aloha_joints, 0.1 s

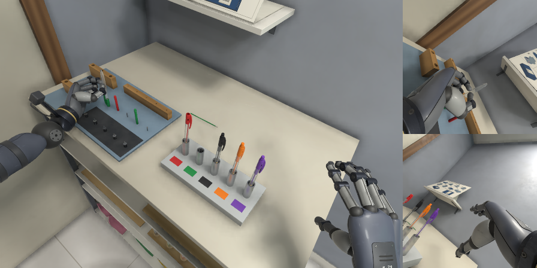R joints 11 61 -39 94 25 38 30, 541 -253 181, 67 61 -42, 31 28 91, 96, tips 15 -12 123, 21 106 124, 4 106 125, -13 107 122, -28 104 102. L joints -9 11 12 87 36 15 72, 545 406 98, 94 -31 11, -31 -95 1, 0, tips 17 -35 106, 19 -54 108, 7 -45 64, -10 -42 57, -22 -41 52. Torso joints 817. Base. Camera 214 -182 553, 58 38 -72, 61 -79 8
[-0.164, 0.200, 0.217, 1.516, 0.631, 0.269, 1.249, 0.00, 0.017, -0.035, 0.106, 0.019, -0.054, 0.108, 0.007, -0.045, 0.064, -0.010, -0.042, 0.057, -0.022, -0.041, 0.052, 0.186, 1.056, -0.673, 1.632, 0.443, 0.664, 0.526, 1.00, 0.015, -0.012, 0.123, 0.021, 0.106, 0.124, 0.004, 0.106, 0.125, -0.013, 0.107, 0.122, -0.028, 0.104, 0.102, 0.817, 0.000, 0.000, 0.000]

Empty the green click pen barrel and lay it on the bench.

[-0.170, 0.195, 0.223, 1.528, 0.620, 0.258, 1.230, 0.00, 0.018, -0.039, 0.104, 0.020, -0.051, 0.107, 0.007, -0.045, 0.064, -0.011, -0.043, 0.057, -0.021, -0.041, 0.052, 0.187, 1.056, -0.673, 1.632, 0.443, 0.663, 0.526, 1.00, 0.015, -0.012, 0.123, 0.021, 0.106, 0.124, 0.004, 0.106, 0.125, -0.013, 0.107, 0.122, -0.028, 0.104, 0.102, 0.817, 0.000, 0.000, 0.000]
